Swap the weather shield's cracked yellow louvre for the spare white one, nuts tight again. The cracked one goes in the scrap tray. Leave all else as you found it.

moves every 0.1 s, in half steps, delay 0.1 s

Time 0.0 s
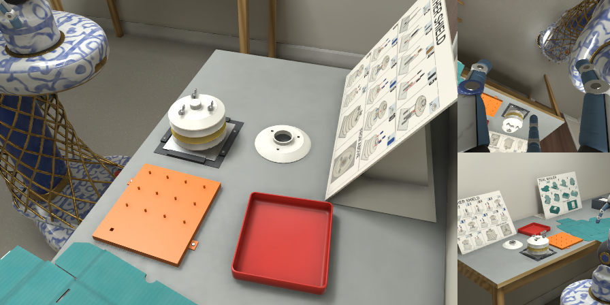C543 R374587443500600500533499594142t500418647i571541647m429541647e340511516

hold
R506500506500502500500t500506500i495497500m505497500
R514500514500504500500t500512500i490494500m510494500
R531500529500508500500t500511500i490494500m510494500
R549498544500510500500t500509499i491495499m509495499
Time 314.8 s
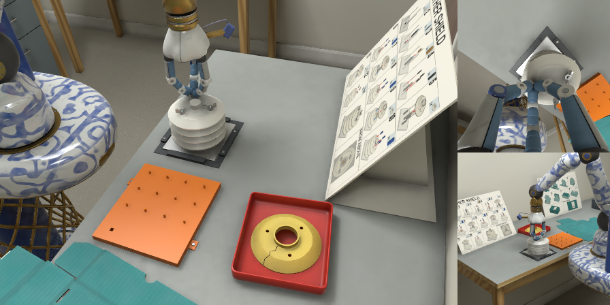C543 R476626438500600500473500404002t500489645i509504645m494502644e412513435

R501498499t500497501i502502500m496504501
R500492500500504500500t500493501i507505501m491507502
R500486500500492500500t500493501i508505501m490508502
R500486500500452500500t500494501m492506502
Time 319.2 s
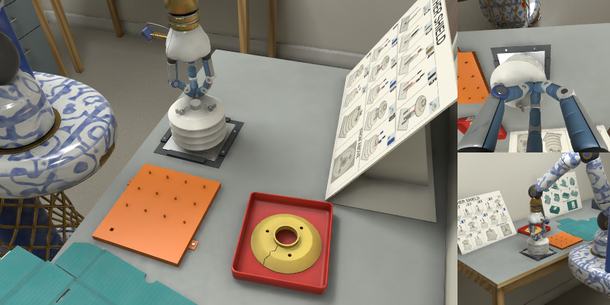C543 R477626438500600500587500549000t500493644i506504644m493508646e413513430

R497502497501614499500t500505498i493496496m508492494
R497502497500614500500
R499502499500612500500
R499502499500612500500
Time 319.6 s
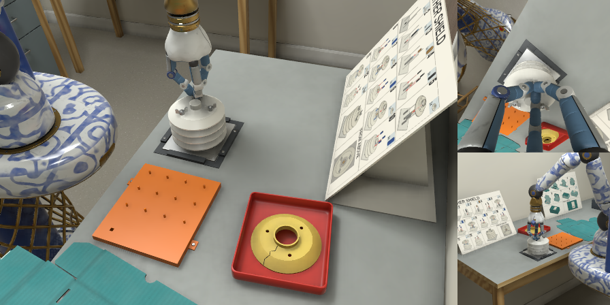C543 R477626437500600500595500468000t500493645i506503644m494508645e413513432

R497502497500614500500e498502518
R497502500500614500500
R497502500500614500500
R497502500500614500500
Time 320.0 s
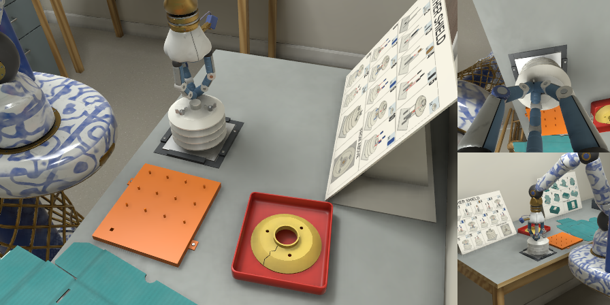C543 R476626437500600500540500408000t500493645i506503644m494508645e412513435

R497502500499612499500
R497502500499612499500
R499502501500614500500
R499502501500614500500
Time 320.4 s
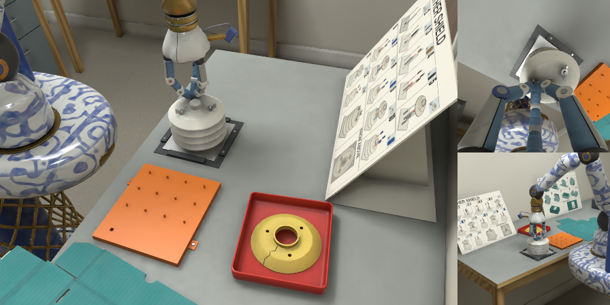C543 R476626437500600500458500409000t500493645i506503644m494508645e411513437

R499502501500614500500
R499502501500614500500e500506528
R501502501500606500500t500504498i494497496m507492495
R501502501500566500500t500501499i497499498m503494497
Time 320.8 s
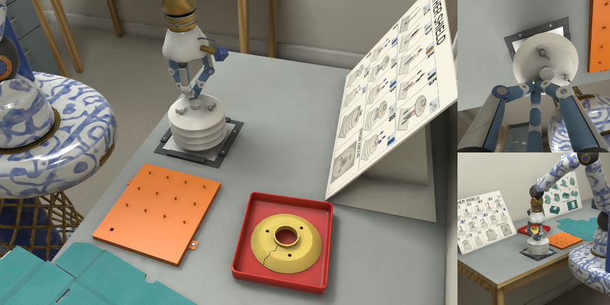C543 R476626437500600500405500470000t500493645i506503644m494508645e411514441

R500500500t500494501i505503501m496499500
R500492500499504501500t500489502i510506502m491502501
R500486500499492501500t500489502m490502501
R500486500500454500500t500492502m490501502
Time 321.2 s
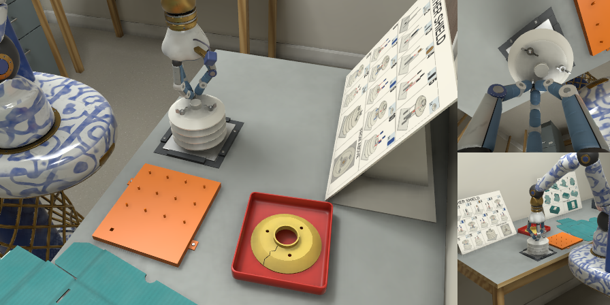C543 R476625437500600500401500489012t500485646i512506645m490509645e410514443

R501490499500414500500t500498500
R501496499500394500500m499500501
R501498501500390500500m501500500
R500500500499390501500
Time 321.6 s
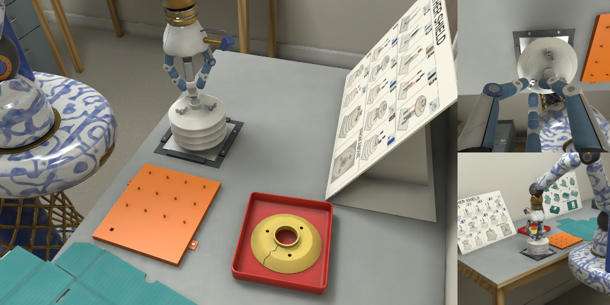C543 R476623437500600500426500433022t500481646i516509646m483509647e409513440

R500500500499390501500
R500500500500390500500
R500498500501390501500
R501500499500390500500
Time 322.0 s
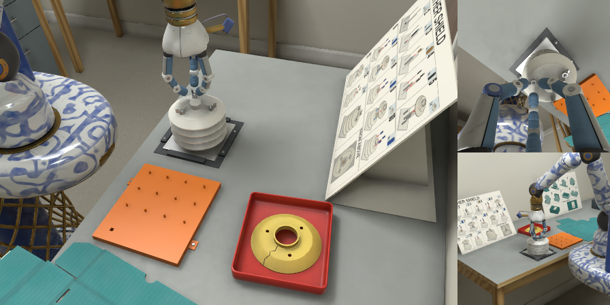C543 R476623437500600500498500400021t500482646i516509646m483509647e410513436

R503500500500390500500
R500500500500390500500
R500500500500390500500
R500500500500390500500
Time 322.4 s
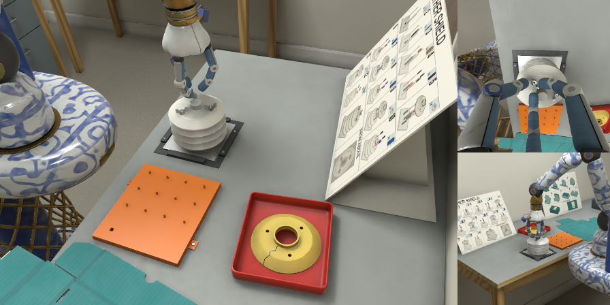C543 R476623437500600500572500430021t500482646i516509646m483509647e410512434

R503498500499390501500
R503498500499390501500
R500500500500396500500
R500500500500430500500
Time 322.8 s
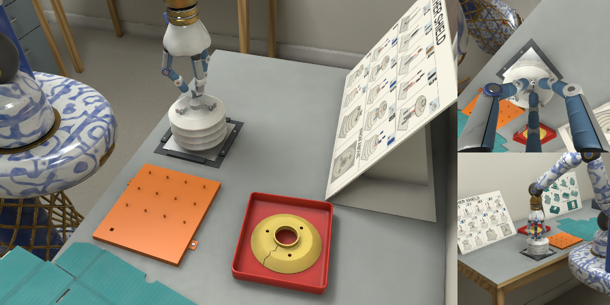C543 R477623437500600500600500504021t500482646i516509646m483509647e411512431

R500500500500466500500
hold
hold
hold
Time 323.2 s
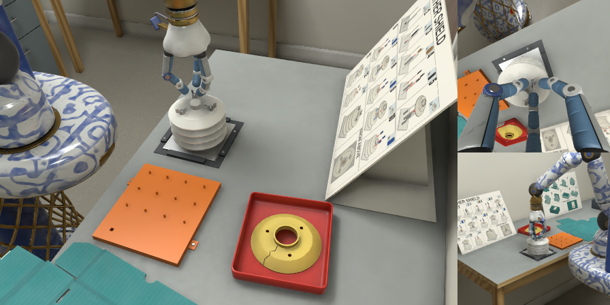C543 R477623438500600500596500528021t500482646i516509646m483509647e411512431

hold
R500510500500486500500
R501518501500474500500t500502500i498499500m503498499
R501514501499482501500t500504500i496498500m505497499e510504510
R500508500t500504500m505498500
